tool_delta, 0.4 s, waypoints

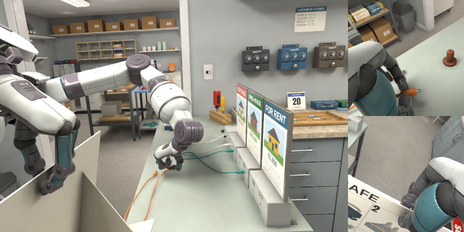R -213 187 360, -13 99 1, 97 13 -18, 0, tips 21 44 152, 29 60 153, 4 62 153. L -41 489 962, 11 95 28, 95 -2 -32, 0, tips 24 -43 133, 29 -69 135, 9 -55 80. Base. Camera 517, -1 25 97, 100 5 0

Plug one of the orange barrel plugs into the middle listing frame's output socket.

R500500499500500500500t501529488i499480490m502491495 L529542473485494531500t502488494i501511493m500499498 B500500500
